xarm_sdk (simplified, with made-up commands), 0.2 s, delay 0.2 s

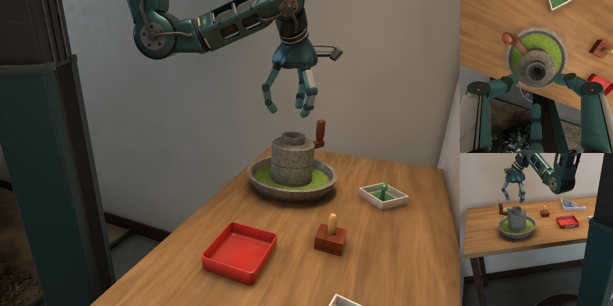R 434 -40 213, 0 0 -100, -67 -74 0, 69, tips 0 -42 153, 37 21 153, -37 21 153. Base. Camera 161 -771 399, 15 92 -37, 99 -17 -1
arm.set_servo_cartesian([433.9, -39.7, 213.0, -179.8, 0.1, -42.4])
arm.set_gripper_position(396)
arm.move_thumb(0.0, -42.4, 152.7)
arm.move_index(37.1, 21.4, 152.7)
arm.move_middle(-37.1, 21.4, 152.7)
base.move(0.0, 0.0, 0.0)

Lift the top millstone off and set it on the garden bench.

arm.set_servo_cartesian([438.8, -41.1, 184.3, -179.8, 0.1, -42.4])
arm.set_gripper_position(401)
arm.move_thumb(0.0, -42.7, 152.7)
arm.move_index(37.8, 21.3, 152.6)
arm.move_middle(-37.8, 21.3, 152.6)
